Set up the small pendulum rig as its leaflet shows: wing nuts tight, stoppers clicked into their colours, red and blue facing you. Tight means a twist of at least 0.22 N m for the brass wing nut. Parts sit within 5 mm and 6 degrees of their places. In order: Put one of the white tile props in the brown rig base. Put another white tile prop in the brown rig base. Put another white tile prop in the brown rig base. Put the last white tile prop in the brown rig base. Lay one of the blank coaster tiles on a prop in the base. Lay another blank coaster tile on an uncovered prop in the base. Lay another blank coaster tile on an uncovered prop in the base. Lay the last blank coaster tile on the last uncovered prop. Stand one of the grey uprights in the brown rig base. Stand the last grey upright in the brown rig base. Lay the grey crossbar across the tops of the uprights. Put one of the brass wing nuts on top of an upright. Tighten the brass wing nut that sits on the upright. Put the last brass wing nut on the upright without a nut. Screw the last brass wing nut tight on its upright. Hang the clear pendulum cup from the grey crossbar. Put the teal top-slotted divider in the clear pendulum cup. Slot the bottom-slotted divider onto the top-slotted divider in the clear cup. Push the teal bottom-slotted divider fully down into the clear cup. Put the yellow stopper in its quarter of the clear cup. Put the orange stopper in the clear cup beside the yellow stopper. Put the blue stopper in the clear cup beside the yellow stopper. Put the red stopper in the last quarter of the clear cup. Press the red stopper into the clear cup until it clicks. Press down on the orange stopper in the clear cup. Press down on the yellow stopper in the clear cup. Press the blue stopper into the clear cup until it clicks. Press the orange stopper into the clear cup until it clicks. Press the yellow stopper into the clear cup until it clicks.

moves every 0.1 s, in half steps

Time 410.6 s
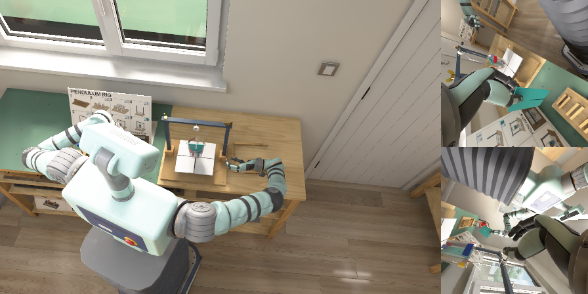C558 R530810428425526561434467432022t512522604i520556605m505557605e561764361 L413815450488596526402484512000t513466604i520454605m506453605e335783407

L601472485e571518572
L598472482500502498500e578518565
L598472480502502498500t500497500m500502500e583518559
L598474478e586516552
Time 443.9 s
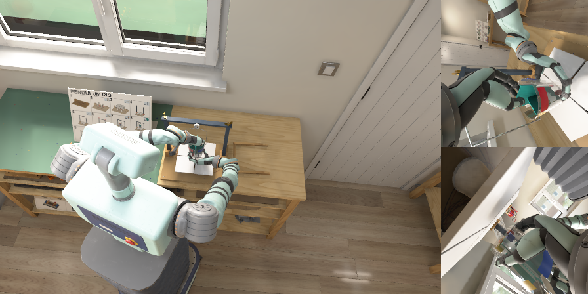C558 R490845459448515584415501447063t513500605i520575606m505576606e519788382 L490821458501586552400497506011t513473604i520449605m506449605e395790432

L499496518501510494500
L498498516501508496500
L499498508
Rt499529498i499486500 L498498502500502498500
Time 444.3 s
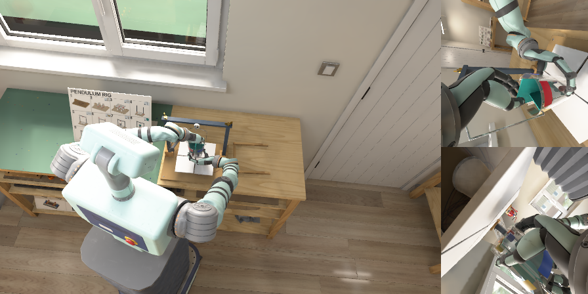C558 R490845459448515584415501447063t513500605i520575606m505576606e519788382 L490821461506585552401500511011t513473604i520449605m506449605e392789434

hold
hold
hold
L500500500498500502500
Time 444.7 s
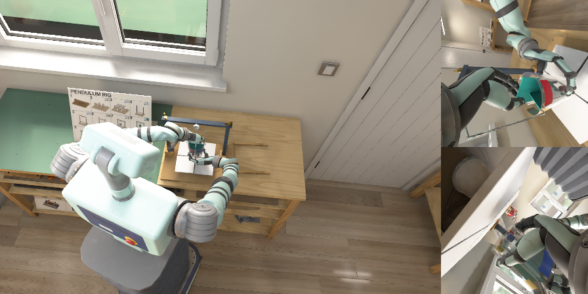C558 R490845459448515584415501447063t512500605i520575606m505576606e519788382 L490821461506586551401501512011t513473604i520449605m506449605e392789434

L500502502496500503500
L501504504496498501500
L501504504496498501500
hold
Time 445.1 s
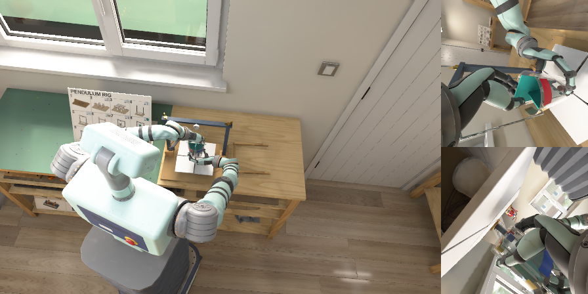C558 R490845459448515584415501447063t512500605i520575606m505576606e519788382 L490823463505587549401500511011t513473604i520449605m506449605e393788434

hold
Lt500498500i500502500m500503500
Lt500495500i500505500m500505500
Rt499528499 Lm500505500
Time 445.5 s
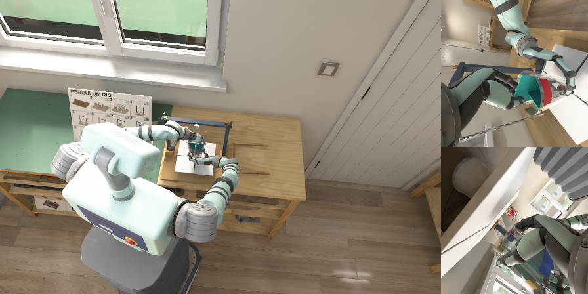C558 R490845459448515584415501447063t512500605i520575606m505576606e519788382 L490823463505587549401500511005t513470604i520452605m506452605e393788434

Lt500496500i500505500m500505500
Lt500496500i500505500m500505500
Lt500496500
Lt500494497i499503498m499503498
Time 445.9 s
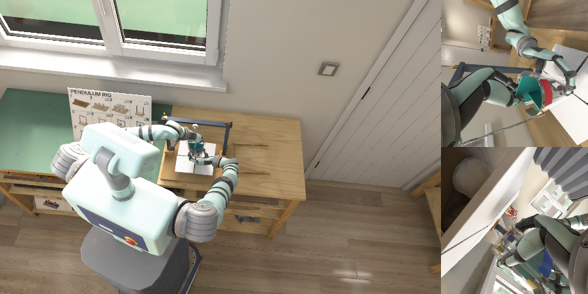C558 R490845459448515584415501447063t511500605i520575606m505576606e519788382 L490823463505587549401500511000t513468605i521456606m506456606e393788434

Lt502482492i497507496m499508495
Lt504472485i496512494m498512492
Lt504471484i496513494m498513492
Li497514493m497514491
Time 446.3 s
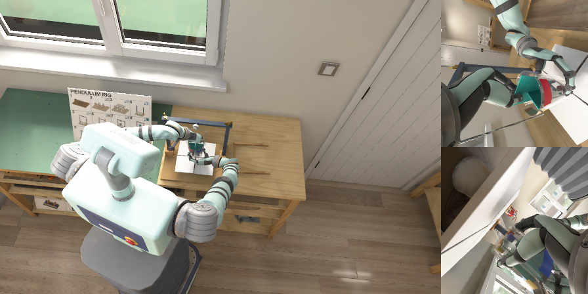C558 R490845459448515584415501447063t511500605i520574606m505576606e519788382 L490823462505587549401500511000t513465604i515457605m506457605e393788434

hold
Rt502528499 Lm498514492
L498494498i496513494
L498492498
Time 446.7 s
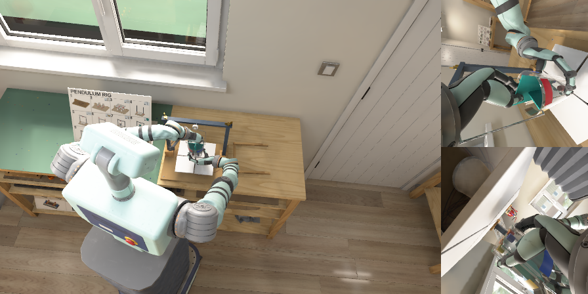C558 R490845459448515584415501447063t510500605i520574606m505576606e519788382 L490823463505587549401500511000t514466604i522457605m505457605e393788434

L500488498
L500488498
L500486498
Rt505528499 L500486498
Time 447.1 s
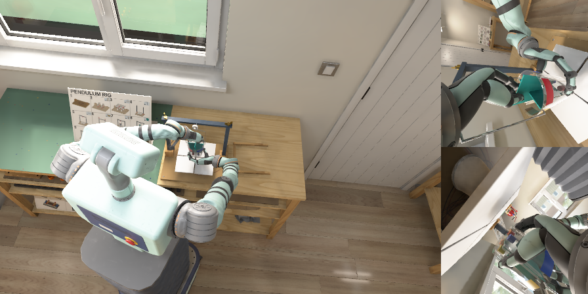C558 R490845459448514584415501447063t508500605i519574606m505576606e519788382 L490821463505587549401500511000t515466604i523458605m505457605e393788435

L500488498
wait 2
Rt507528499
R499500492500500498500 Lt501471484i493513493m499513492
hold
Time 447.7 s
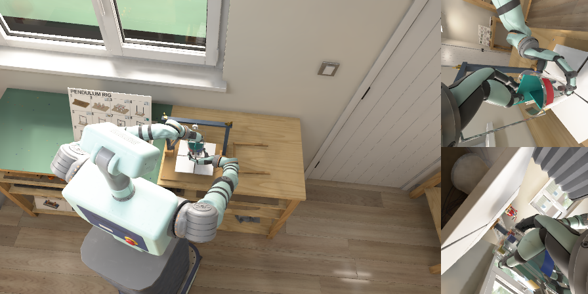C558 R490845459448514584415501447063t508500605i519574606m504576606e520787382 L490821463505587549401500511000t515466604i522457605m505457605e393787435

Rt508528499
hold
hold
L500490498500496500500
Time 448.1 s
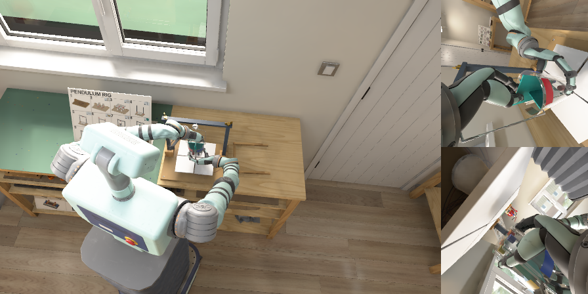C558 R490845459448515584415501447063t509500605i519574606m504576606e520787382 L490821463505587549401500510000t515466604i521457605m504457605e393787435

L500490498500492500500
Rt509528499i499486500 L497490496500492500500
L497488496500492500500t500471484
L500488498500492500500
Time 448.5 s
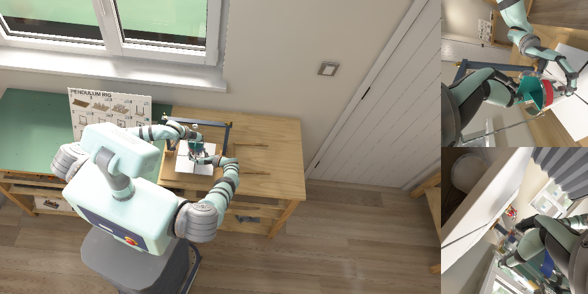C558 R490845459448514584415501447063t509500605i518574606m504576606e521787382 L490821463502587549400500504000t514466604i521457605m504457605e394788434

L499488496500492500500
L499488496500492500500
L498488498500492500500
hold
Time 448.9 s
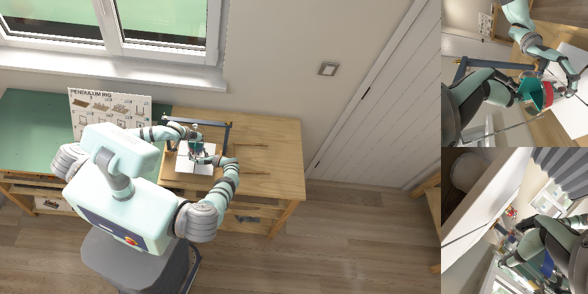C558 R490844459448514584415501447063t509500605i518574606m504576606e521787382 L490821463499587549400500499000t514466604i521457605m504456605e395789433

hold
Rt510529499 L499490496
Lt500472484m499515490
hold
hold
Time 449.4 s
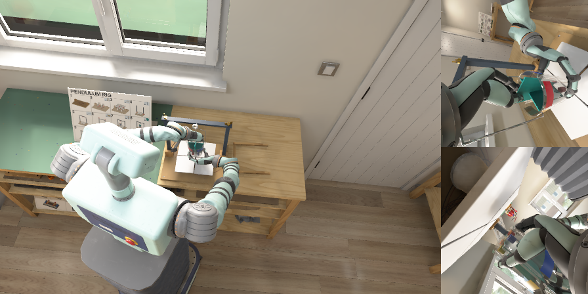C558 R490844459448514584415501447063t509500605i518574606m504576606e521787382 L490821463499587549400500499000t514466604i521457605m506456605e395789433

Lm498514491
R499500494 L498490498500502500500
R499498494 L497490496500506500500
R499494492 L499492496500508500500
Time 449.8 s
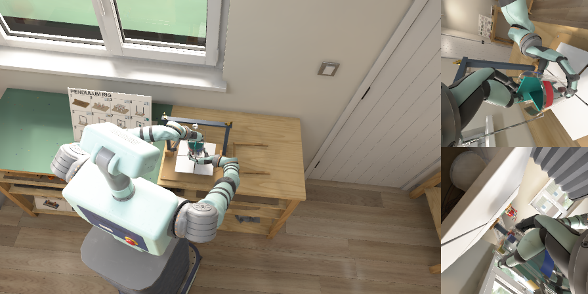C558 R490844459448514584415501447063t510500605i519574606m504576606e521787382 L490821463501587549400500502000t514466604i521457605m506456605e395789433

R499494492 L499494496500510500500
R499494492 L499496496500510500500
L497496496500510500500
Rt504515501i499493500m500493499 L497496496500508500500
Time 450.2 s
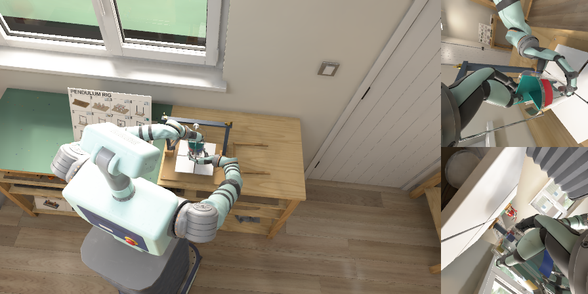C558 R490843459448515584415502447063t512500605i519575606m505576606e526787380 L490821463505587549400500510000t513465604i521457605m506457605e393788435

Rt499500500i499500500m499500500
Rt499499500i500501500m500501500 L498496498
Rt499499500i500501500m500501500
R499496496t500499500i500502500m500502500
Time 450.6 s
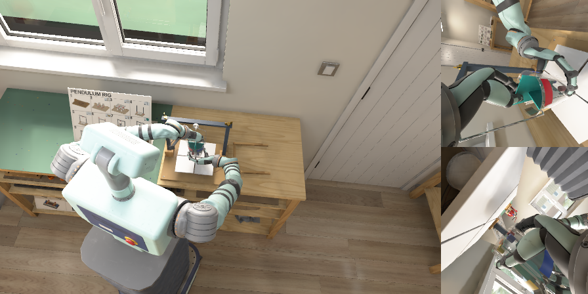C558 R490844459448515584415501447068t511497605i519577606m504578606e526787380 L490821463505587549401500510000t513465604i521457605m506457604e393787435

Rt500499500m500502500
hold
Rt500501500
Rt501497500i500506500m500507500
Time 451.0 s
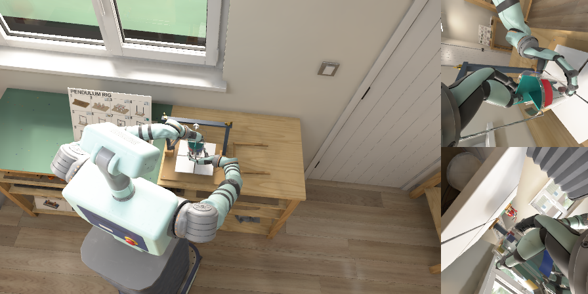C558 R490844459448515584415501447070t511497605i519579606m504580606e525787380 L490821463505587549401500510000t513465604i521457605m506457604e393787435

Rt501494499i501509499m501510500 Li495514493m498513493
Rt501494499i501508499
Ri501504499
Rt501498499i500502499
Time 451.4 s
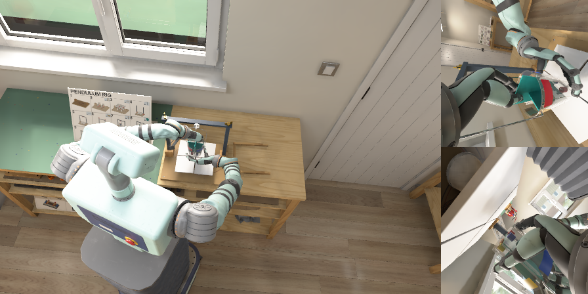C558 R490844459448515584415501447081t512491604i520587605m505589606e525787380 L490821463505587549401500510000t513465604i521457605m506456605e393787435

hold
hold
Rt500499500
Ri501504499
hold
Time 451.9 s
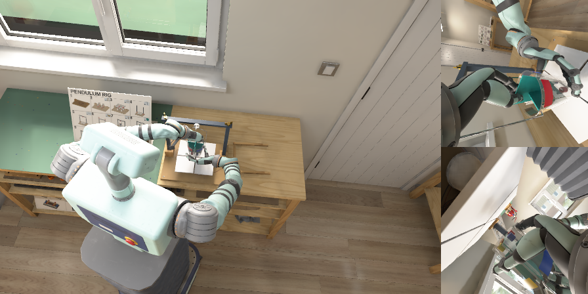C558 R490844459448515584415501447081t513489603i519586605m505589606e525787380 L490821463505587549401500510000t513465604i521457605m506456605e393787435

hold
hold
R497496496498502500500
R497492496496508499500
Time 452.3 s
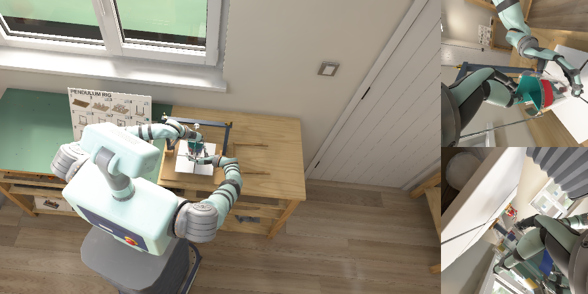C558 R490844459448515584415501448081t513489603i520589604m505589606e526787379 L490821463505587549401500510000t513465604i521457605m506456605e393787435

R500486498493512497500
R500484498493514497500
R499488496492514497500
R497488496492512497500
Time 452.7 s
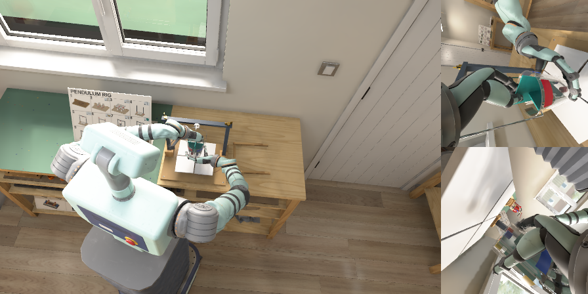C558 R490842459458521588410500457081t513489603i520589604m505590606e536787373 L490821463505587549401500510000t513465604i521457605m506456605e393787435

R496486499493512497500
R498486498493512497500
R498490498493510497500
R498494498
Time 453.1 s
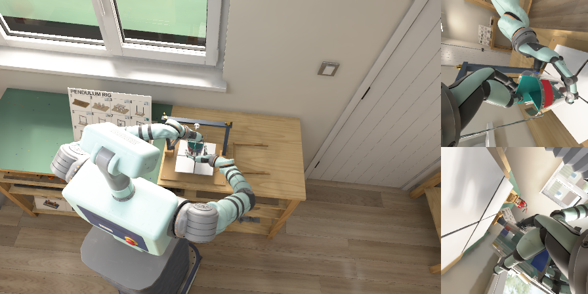C558 R490840459466527590406501465081t513489603i520589604m505590606e540786369 L490821463505587549401500510000t513465604i521457605m506456605e393787435

hold
hold
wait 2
R497496496
R495496497t500503501i500497501m500497500
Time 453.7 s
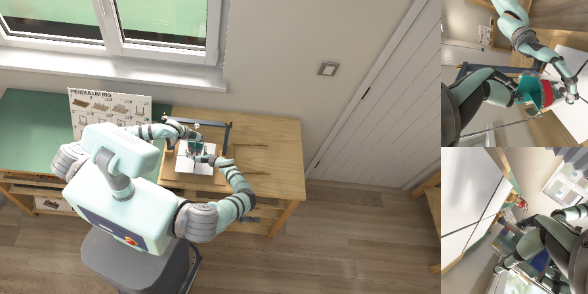C558 R490840459466527590406501465081t513489603i520589604m505589606e541786369 L490821463505587549401500510000t513465604i521457605m506456605e393787435

Rt500508501i500492501m500492500
Rt500511501i500488501m500489500
Rt500512500i500496500m500489499
Rt500506500i500506498m500493500
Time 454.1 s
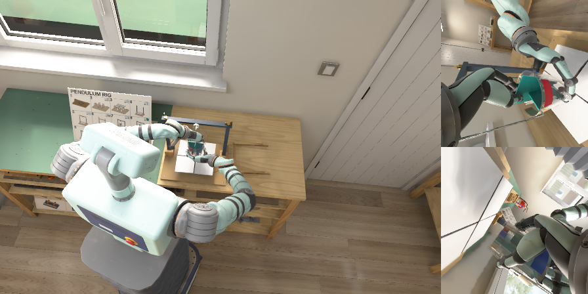C558 R490840459466527590406501465069t513499604i520580606m505581605e541786369 L490821463505587549401500510000t513465604i521457605m506457605e393787435

Rt500515502i499500501
Rt501530499i499489502m500485499
Rt502543494i499479502m500478497
Rm500476497
Rt501542492i499482501m500475496
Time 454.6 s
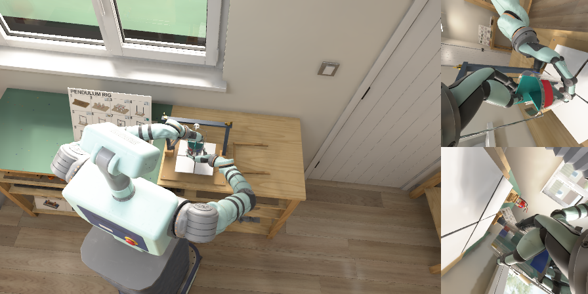C558 R490840459466527590406500465066t514502605i520580607m505581605e541786369 L490821463505587549401500510000t513465604i521457605m506457605e393787435

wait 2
R498498498 Lt503467479i495516491m497516490
R498500498 Lt503466478i494517491m497517489
R497502496 L498494498i495517490
R497502496 L500492498t504466477m498518488
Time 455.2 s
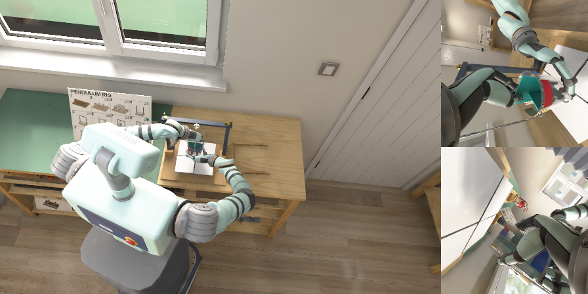C558 R490840459466527590406500465066t513502605i520580607m505581605e540786369 L490821463505587549401500510000t513465604i520457605m505457605e393787435

R500504498 L500490498m498518488
R500506498
R497506496 L500490498
R497506496 L500488498
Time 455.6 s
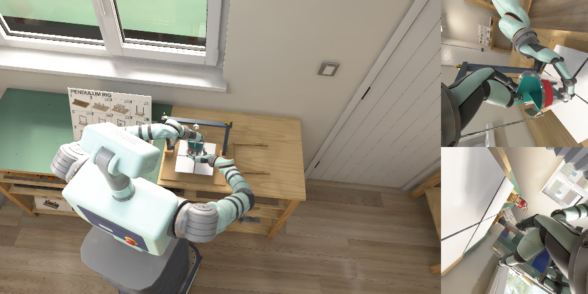C558 R490841459466527590406500465066t511502605i519580607m505581605e540787370 L490821463505587548401500510000t513465604i519457605m505457605e393787435

R497506496
R497508494 L502486500
hold
L502484498
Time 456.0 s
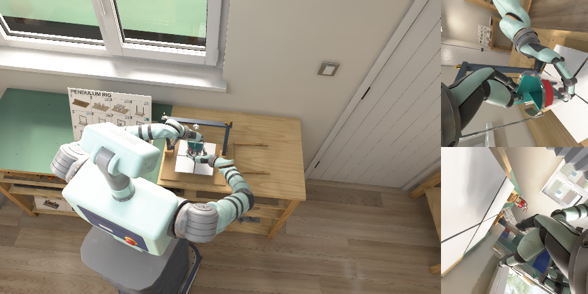C558 R490841459466527590406500465066t509502605i519579607m504581605e539787370 L490821463505587548401500510000t514465604i519457605m505457605e393787435

R497508496
Rt507542492 Lt502466478i496517491
R497506494
hold
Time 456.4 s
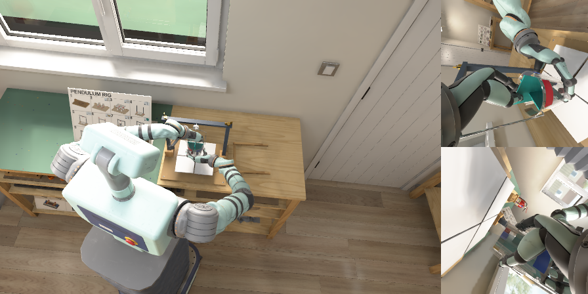C558 R490842460466527590406500465066t509502605i518579607m504581605e539787370 L490821463505587548401500510000t514465604i519457605m505457605e393787435

hold
Rt509542492m501476497 L500484498
L496484499
L496484499
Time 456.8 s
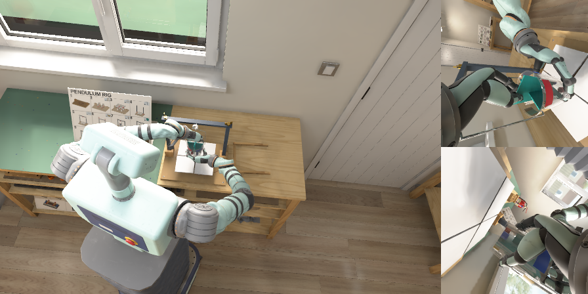C558 R489842459466527590406500465065t509502605i518579607m504581605e539787370 L489821463505587548401500510000t514465604i519457605m505456605e392787435

L496484499
hold
hold
L504484497
Rt510542492m501475497 L508484497
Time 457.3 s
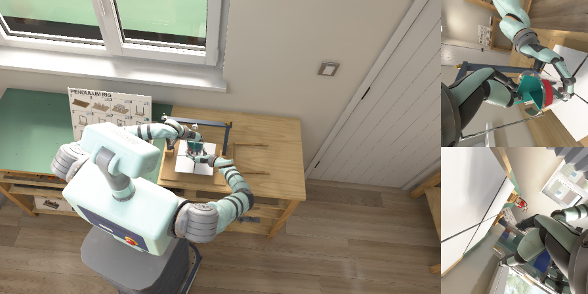C558 R489842460466527590406500465065t509502605i518579607m504581605e539787370 L489821463505587548401500510000t514465604i519457605m505456605e392787435

L510484499
L510484499
L508482497t505465477i496518490
L504482497
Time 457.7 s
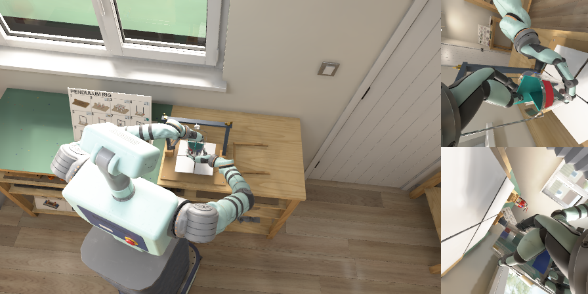C558 R490841460466527590406500465065t511502605i518579607m503580605e539787370 L491821463504587548401499510000t514465604i519457605m505457605e394787435

L500482498
L496482499
L492482499
L490482499
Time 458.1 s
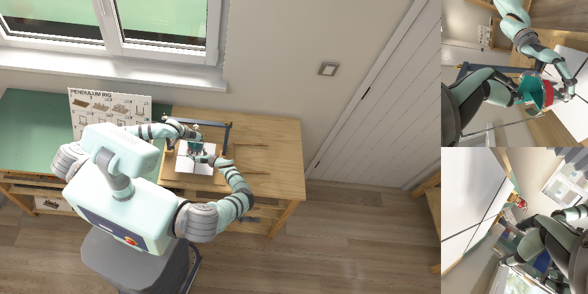C558 R489841459466527590406500465065t509502605i518579607m503581605e539787370 L489820463505587548401500511000t515465604i519457605m505457605e393787435

hold
Rt511542492i500484501
L502484498
L504484497
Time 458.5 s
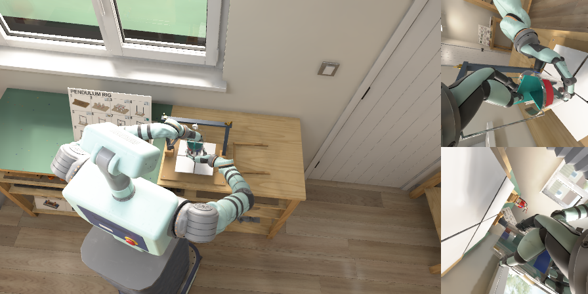C558 R489841460466527590407500465065t509502605i518579607m503581605e539787370 L489820463505587548401500511000t515465604i519457605m505456605e392787435

L506484497
hold
L504482497
hold
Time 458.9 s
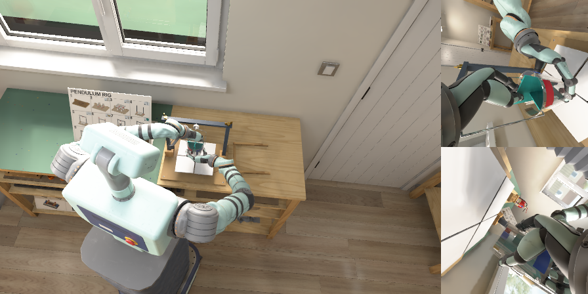C558 R489841460466527590406500465065t510502605i518579607m503581605e539787370 L490820463505587548401500511000t515465604i519457605m505456605e393787435

Rt505543492i501482501m502477497 L502484498
hold
hold
hold
R497510494
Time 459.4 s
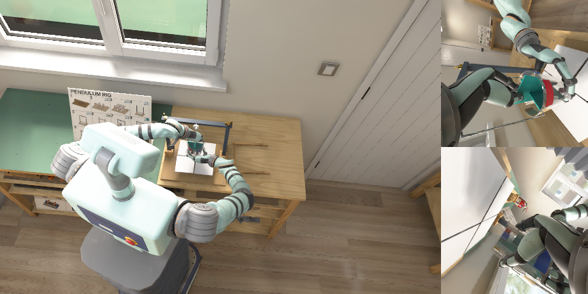C558 R490841460466527590406500465065t508502605i518579607m503581605e539787370 L490820463505587548401500511000t515465604i519457605m505457605e393787435

hold
R497510494 L502484498
R497512494
hold
